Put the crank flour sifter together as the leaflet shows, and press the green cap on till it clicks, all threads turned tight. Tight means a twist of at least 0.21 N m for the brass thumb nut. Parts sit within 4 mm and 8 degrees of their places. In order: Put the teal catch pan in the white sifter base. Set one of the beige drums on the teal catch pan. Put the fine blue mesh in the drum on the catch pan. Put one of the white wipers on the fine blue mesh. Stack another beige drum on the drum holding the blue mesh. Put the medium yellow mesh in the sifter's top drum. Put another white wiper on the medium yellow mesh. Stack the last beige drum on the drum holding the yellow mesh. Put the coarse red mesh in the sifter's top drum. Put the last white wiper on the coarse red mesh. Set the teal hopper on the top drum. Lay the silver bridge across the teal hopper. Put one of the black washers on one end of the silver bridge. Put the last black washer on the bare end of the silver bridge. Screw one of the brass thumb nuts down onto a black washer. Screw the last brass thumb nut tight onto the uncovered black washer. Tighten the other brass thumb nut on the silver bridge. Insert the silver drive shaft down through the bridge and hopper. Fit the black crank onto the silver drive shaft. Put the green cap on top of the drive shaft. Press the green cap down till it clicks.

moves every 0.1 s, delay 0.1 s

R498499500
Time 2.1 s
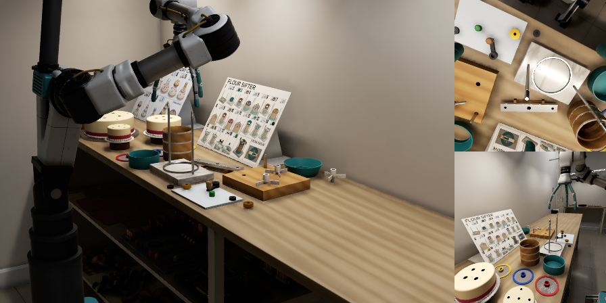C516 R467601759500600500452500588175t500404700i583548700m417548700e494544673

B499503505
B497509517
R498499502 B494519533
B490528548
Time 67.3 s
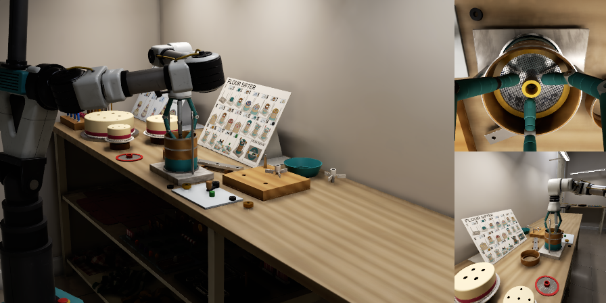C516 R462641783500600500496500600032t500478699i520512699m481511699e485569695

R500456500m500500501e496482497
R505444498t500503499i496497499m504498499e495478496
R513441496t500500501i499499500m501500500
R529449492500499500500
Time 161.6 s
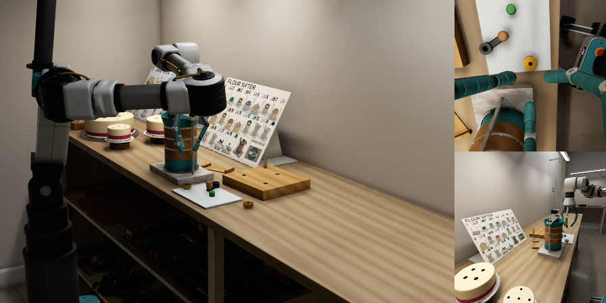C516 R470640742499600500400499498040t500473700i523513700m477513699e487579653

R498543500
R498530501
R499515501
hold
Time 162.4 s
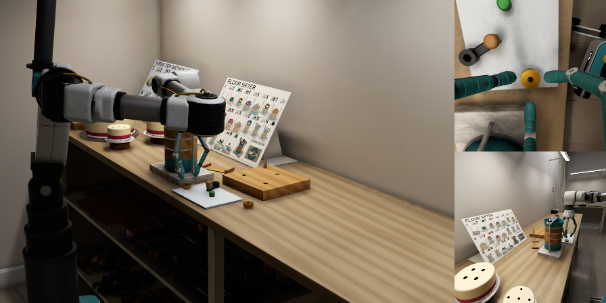C516 R470658741500600500400500497040t500473700i523513700m477513699e487591652

R498518502
R498524502
R498523502
R498517501t500503500i497499500m502499500
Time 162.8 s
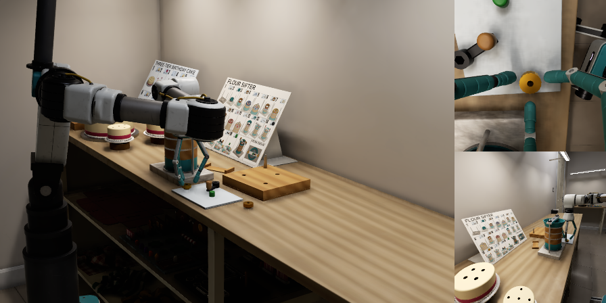C516 R469665742500600500400500498040t500473700i523513700m477513699e486594652

R498510501t500505500i495498500m504498500
Rt500505500i495498500m504498500
Rt500505500i495497500m504498500
Rt500505500m504498500
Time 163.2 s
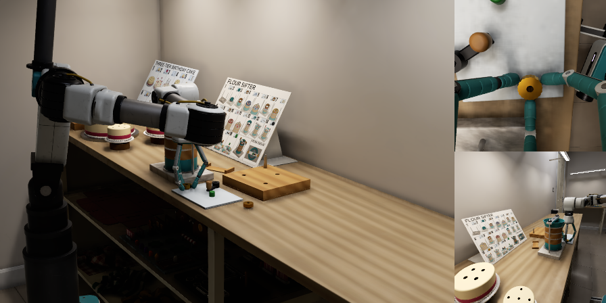C516 R469668742500600500400500498031t500478700i518511700m481511699e486597652

Rt500501500i499499500m501500500
Rt500505498i493496497m505497498
Rt500509496i487492495m511493496
R499498501t500513496i484490494m514491495
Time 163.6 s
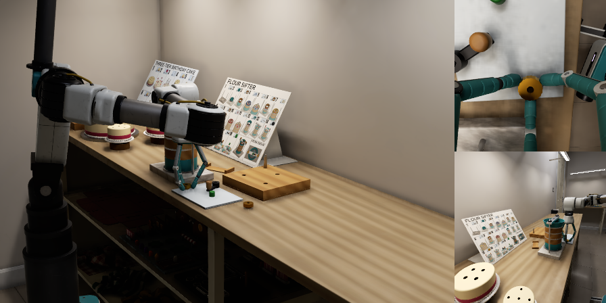C516 R469668742500600500400500497026t500481699i517511699m483510699e486597652

R499492501m514492495
R499484501t500511497i486490495m514493495
R499469501
R499454501500499500500e503471498
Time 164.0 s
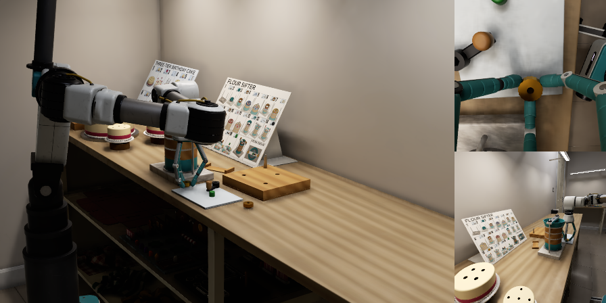C516 R469666742500600500400500498024t500482699i516511699m484509699e486596653

R499441502500496500500
R499433504500492500500
R499430508500485500500
R499430512500477500500
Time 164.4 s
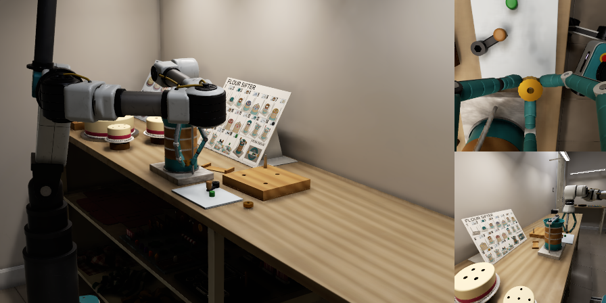C516 R469646743500600500400500492024t500482699i516510699m484509699e487585653

R499432516499467500500e498454518
R499433520499460500500e496450520
R499437523499454500500e493446520
R499441525500450500500i486489495m515494495e491452522
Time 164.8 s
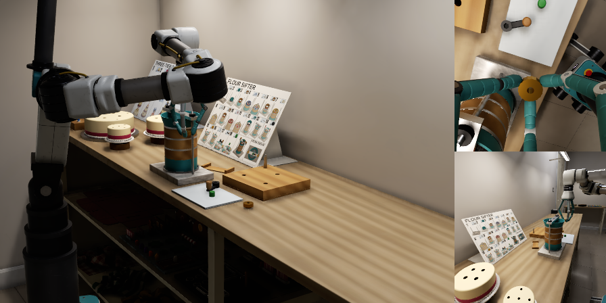C516 R470623748500600500411500455024t500482699i516510699m484509699e487570659

R500446525500448500500e489455522
R499449526500447500500e488459523
R499454526500447500500e488465522
R499462526500448500500e492480523
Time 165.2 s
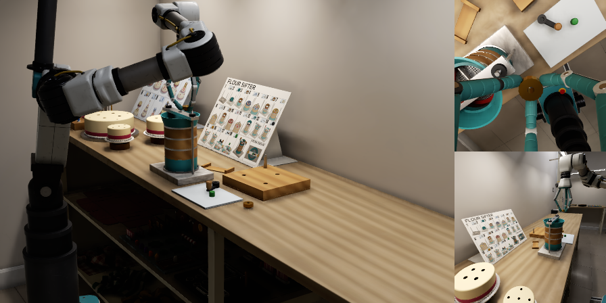C516 R470605756500600500453500412024t500482699i517510699m485510699e484553668

R499485522500455500500i485490494m513492495e499500520
R499509517500464500500e506516517
R500522511500477500500e507520508
R499521506
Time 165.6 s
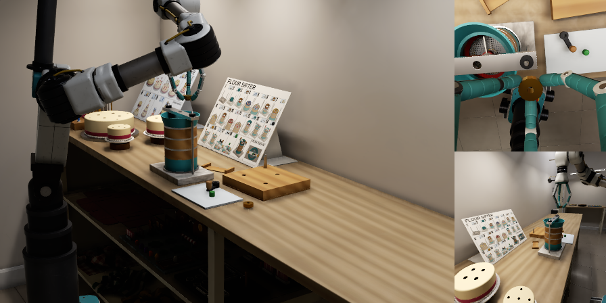C516 R470601763500600500501500400024t500482699i516510699m484510698e482550676

R498513502
hold
hold
hold
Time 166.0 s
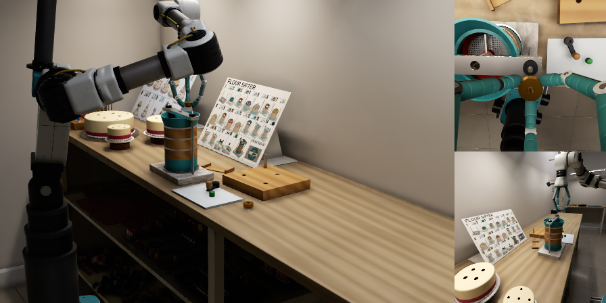C516 R470606764500600500508500400024t500482699i516510699m484510698e483554676

hold
R501502503
R504505505
R506507506
R507508506
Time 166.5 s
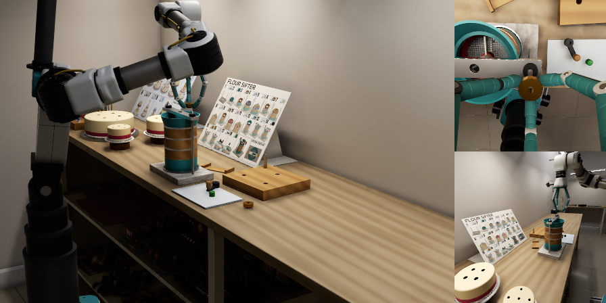C516 R471607765500600500507500400024t500482699i516510699m484510698e484554677

R504507505
R502506503
R500505502
R499504501
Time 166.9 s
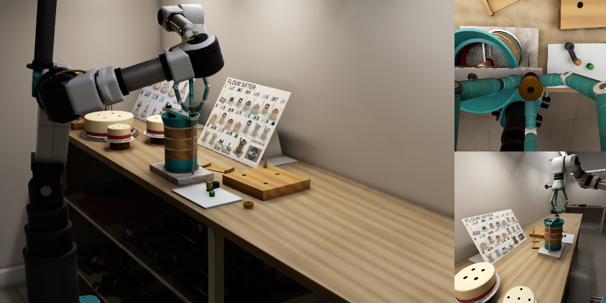C516 R473610766500600500508500400024t500482699i516510699m484510698e484556678

R499504501
hold
R498501500
hold
hold
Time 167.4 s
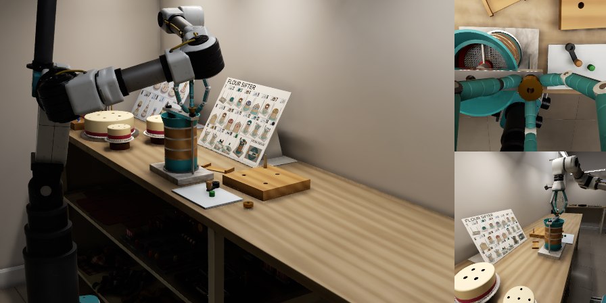C516 R473611766500600500507500400024t500481699i516510699m485510698e484557678

R498500501500522500500i484491494m513493496
R498500501500544500500e497488495
R499500500500561500500
R499500500500566500500e494482494
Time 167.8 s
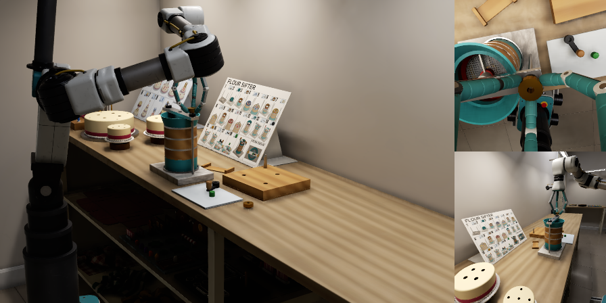C516 R473611766500600500478500402024t500481699i517509699m485510698e484556677

R499500500500568500500
R498500500500568500500e493481495
R498500500500568500500
R498500500500568500500e491478497
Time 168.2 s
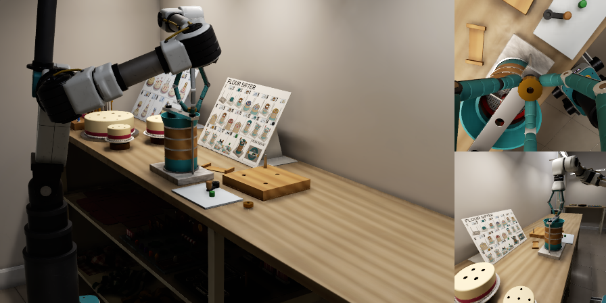C516 R473611766500600500415500447024t500481699i516509699m484510698e482549676

R499500501500569500500
R498500500500569500500e490478498
R498500500500568500500
R499500500500568500500e489479499
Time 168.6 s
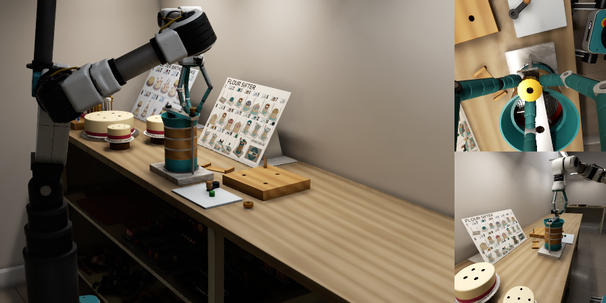C516 R473611766500600500403500524024t500481699i516510699m484509699e479542675

R498500501500568500500e488479500
R498500500500568500500e486477501
R498500500500568500500
R499500500500568500500e484476502
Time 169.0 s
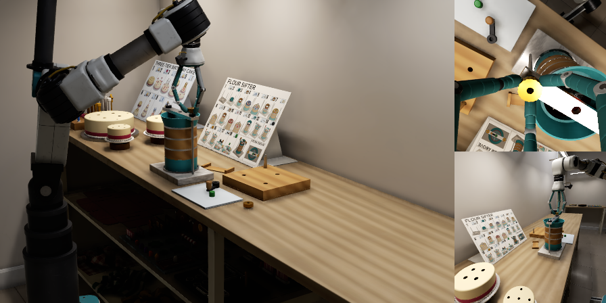C516 R473611766500600500449500586024t500481699i516510699m484510699e474534675

R499500501500568500500
R499499500500568500500e480474504
R498499500500568500500
R499499500500569500500e477474506
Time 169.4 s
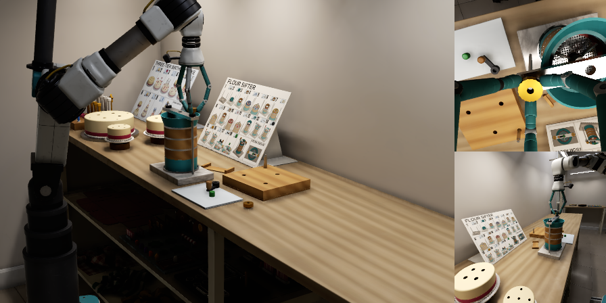C516 R473611766500600500526500596024t500482699i516510699m484510699e468525676

R499499501500569500500
R499499501500568500500e474474510
R499499501500568499500
R499499500500568499500e483485507
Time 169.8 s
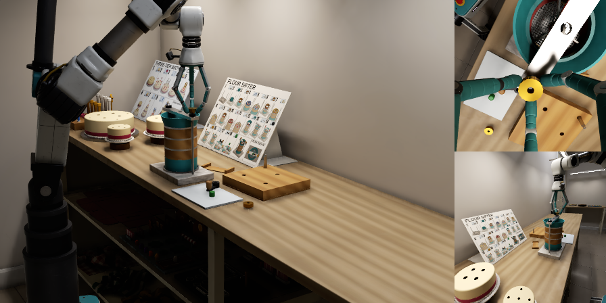C516 R473611766499600500588501548024t500482699i516510699m484510699e460517679

R499499500500568499500e494495502
R499500500501568500500e501500499
R499499500501568500500e504503498
R499499500500568500500e499499501
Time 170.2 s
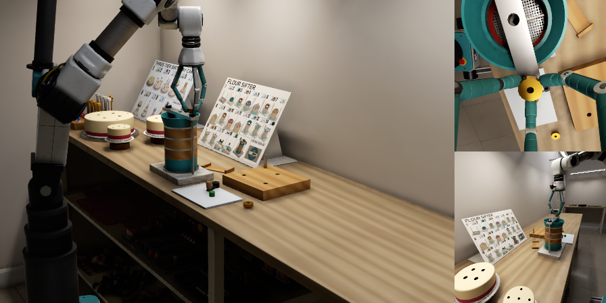C516 R473611766500600500596500470024t500481699i516510699m485510699e456512680

R499500501500568500500
R499499501500565500500
R499499501500546499500
R499499500500525499500i484492494m512492495
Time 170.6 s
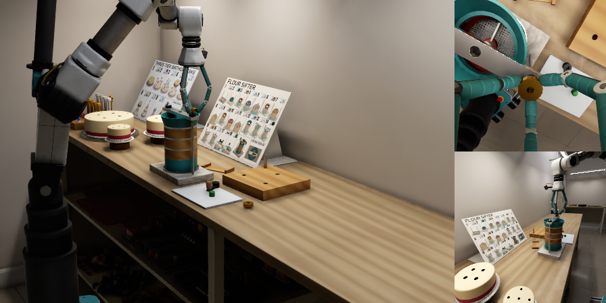C516 R473612766500600500548500412024t500481699i516509699m485510699e453510682

hold
hold
Rt500509498i487493496m511494497
Rt500510497i486492495m512493496
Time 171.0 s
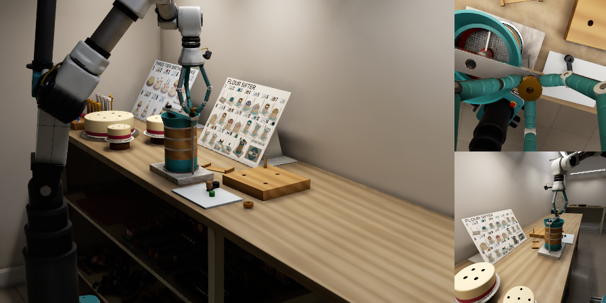C516 R473612766500600500535500406025t500481699i516510699m484509699e450508683

Rt500505499i493496498m506497498
R499498501t500501500i499500500m501500500
R499498501500488500500t500499500i501501500m499501500
R499498501500468501500t500499500i501501500m499501500e517513494
R499499501500449501500t500498499i502501499m499501499
R498500501500438500500t500497500i502501500m498501500
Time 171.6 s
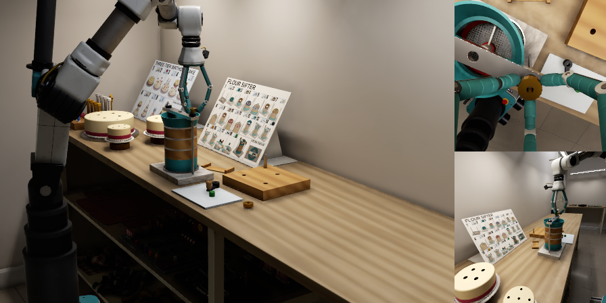C516 R473611766500600500554500416028t500479699i517511699m482510699e452509682

R498500501500434500500t500498500m498501500e530526489
R498499501500434500500i501500500
R499499501500434500500t500499500i502500500m498501500
R499499501500434500500e525528493
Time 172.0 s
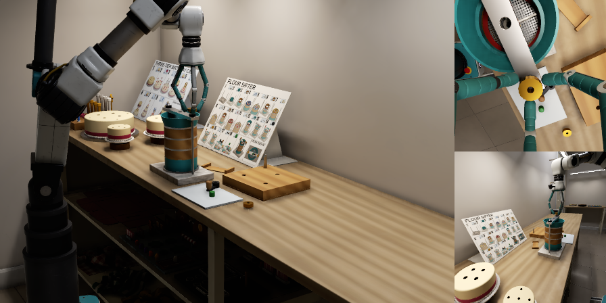C516 R473611766500600500597500476033t500477699i519512699m480511699e461517678

R499499501500433500500m499501501
R498499501500433500500e519524496
R498499501500434500500t500499500
R498499501500434500500
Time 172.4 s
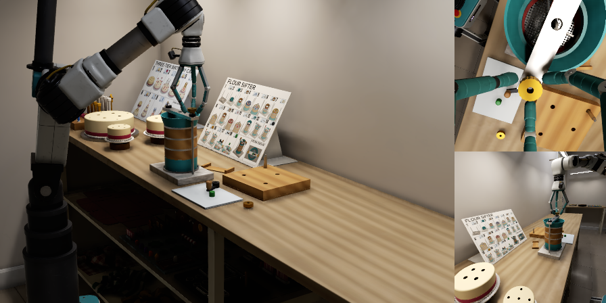C516 R473611766499600500585500552036t500476699i521512699m479512700e469527676

R498500501500434500500i501501501e517526498
R499500501500433500500
R499499500500433500500
R498499501500434500500e513523500
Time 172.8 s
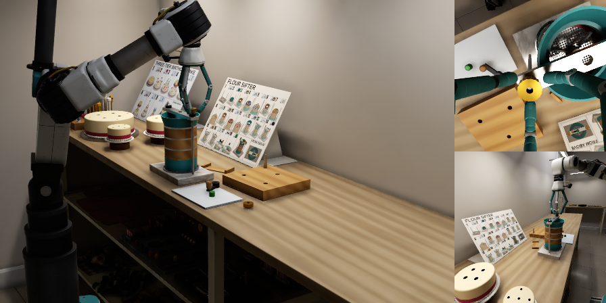C516 R473611767499600500524500597037t500475699i522513700m479512700e475535675

R499499501500434500500
R498499501500434499500
R498500501500433499500e511524502
R499500501500433500500
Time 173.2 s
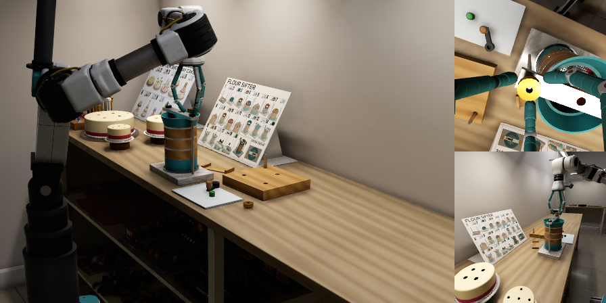C516 R473611766500600500449500586037t500475699i522513700m479512700e479543675

R499499501500433500500e508520501
R498499501500434500500
R498499501500434500500
R498499500500434500500e507521503
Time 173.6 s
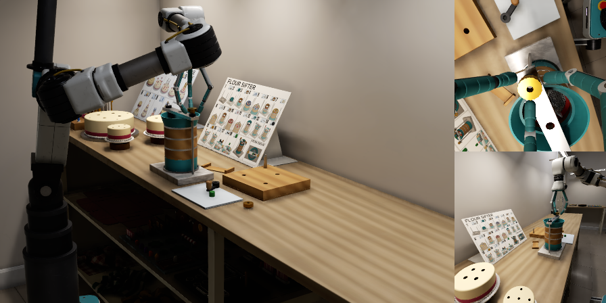C516 R473611766499600500403499525037t500475699i522513700m479512700e482550676

R499499501500433499500
R498499501500433499500e505517503
R498500501500433499500e501503500
R499500500500434500500
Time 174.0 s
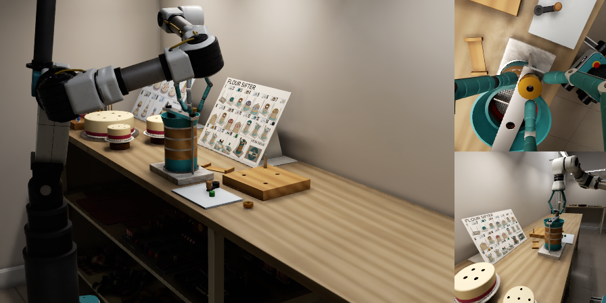C516 R473611767500600500414500449037t500475699i522513700m479512700e484556678

R499498500500434500500t500504500i495497500m505497500e502507500
R498499500500434500500
R499499501500446500500t500504500i495497500m505497500
R499499501t500504500i499499500
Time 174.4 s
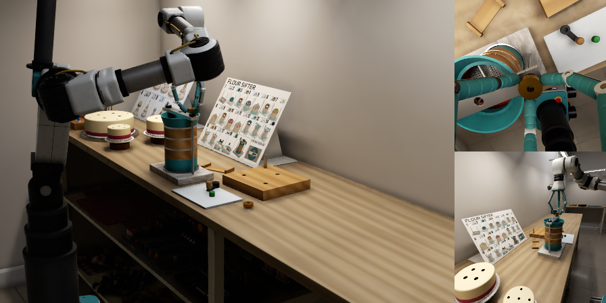C516 R473611766500600500473500404029t500479699i518511700m483510700e485559678

R499499501500500500500t500503499i494495498m506497498e500499498
R499499501500531500500t500507498i489492496m511494496e498490495
R499499501500553500500i487492495
R499499501500564499500t500507498i487494496m510493496
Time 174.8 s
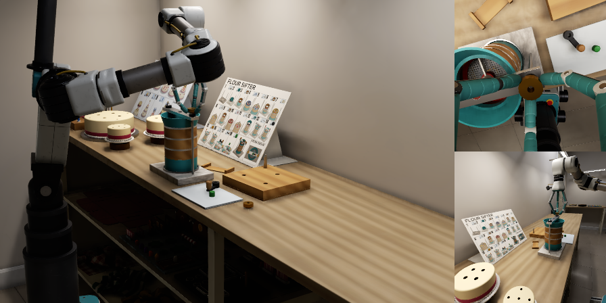C516 R473611766499600500471500404025t500481699i518510700m485509699e485559678

R499499501499567500500e495481495
R499499501499567500500i487494496m511493496
R499498501500568500500
R498498500500568500500e493480495
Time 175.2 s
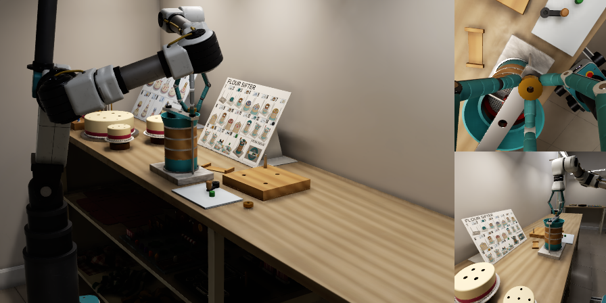C516 R473611766499600500412499452025t500481699i517510700m484509699e483553677

R498499500500568499500
R498498500500568500500
R498499500500568500500i489495497m510494497e492481497
R499498500500568500500t500508497i488495496m512494496
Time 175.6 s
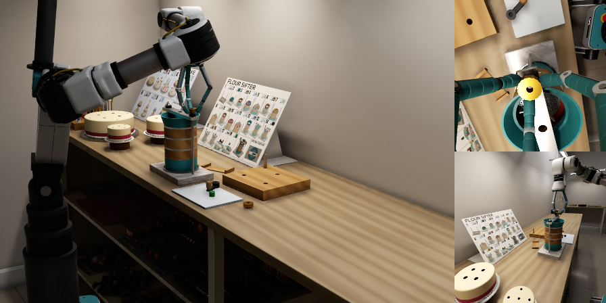C516 R473611767500600500405500530025t500480699i516510699m484508699e481546676

R499498500500568500500i489495496m511494496e489477498
R498498501500568500500t500508497i488494495m513493495
R498498500500568500500t500510498i486492495m515492495e487476499
R498498501500567500500t500508498i488493496m514493495
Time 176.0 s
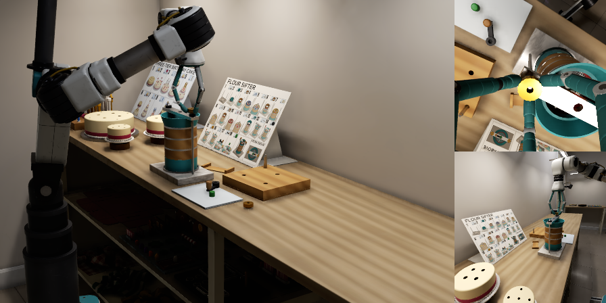C516 R473612767500600500455500589025t500481698i516510699m484508699e477539675

R498498500500567500500t500506499i491495497m511495496e485476501
R498498500500568500500t500508497i489494496m513494495
R498498500500568500500t500509497i487493495m514493494e483475502
R498498501500568500500t500510497i485492495m516491494
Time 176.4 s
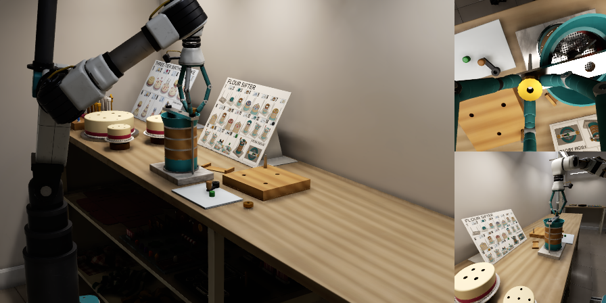C516 R473612766500600500532500595025t500481698i516510699m484509699e472531675

R498498501500568500500e480474505
R498498501500568500500t500508498i487492495m514492495
R498498501500568500500t500509497i486491494m516491494e476474507
R498498501500568500500t500507498i488493495m514492495
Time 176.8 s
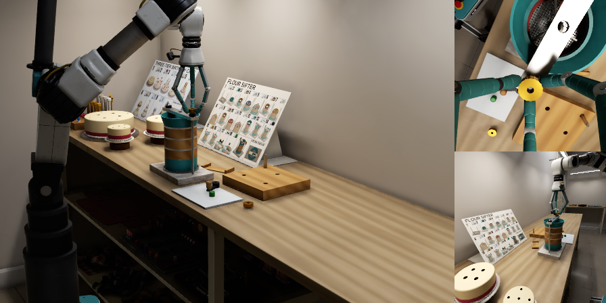C516 R473612766499600500590501544024t500482698i516511699m484509699e465522677

R499498501500568499500t500509498i486492495m515491495e473475510
R499497501500568499500t500509497m516491494e481483508
R499497501500568499500i485492495e488490505
R499498501500567500500t500506499i490495497m511494497e494495503
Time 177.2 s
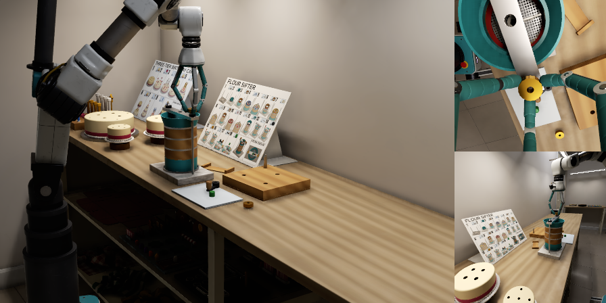C516 R473612766500600500594500466024t500481698i516510699m484509699e457513680

R499498501500567500500i489494496m512493496
R499498501500568500500i490495496m511494496
R499497501500556499500t500506498i490495497
R499498501500535499500
